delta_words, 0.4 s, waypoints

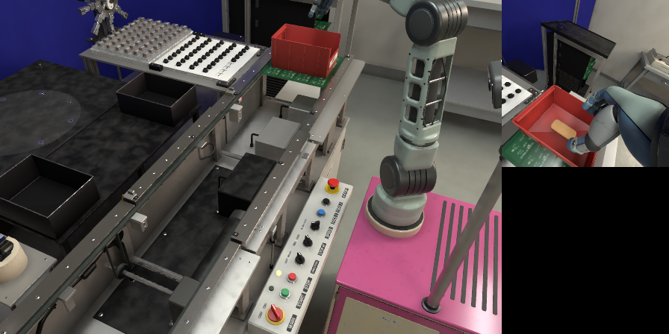R 229 560 1498, -36 93 1, 36 13 92, 53, tips 13 7 104, 18 72 105, 3 72 105, -11 73 102, -23 74 92. Camera 1687, 0 66 75, 100 -1 0

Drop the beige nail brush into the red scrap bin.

R right 1 down 1 away 1 tipaway 0t500501500i500500500m500501500r500500500l500499500
